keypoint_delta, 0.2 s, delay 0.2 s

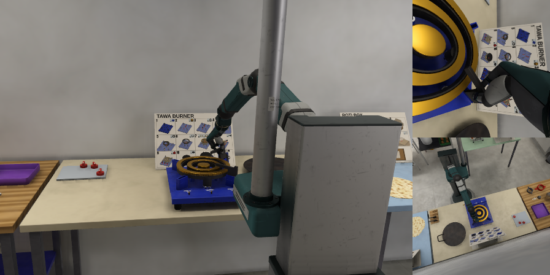R 78 513 1651, 38 91 18, -79 21 58, 0, tips 16 35 124, 16 54 125, 7 45 63. Base. Camera 1464, 1 26 97, 100 -3 0

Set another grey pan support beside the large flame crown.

R498504497501500505500499505t501510497i502488495m500500500 B500500500
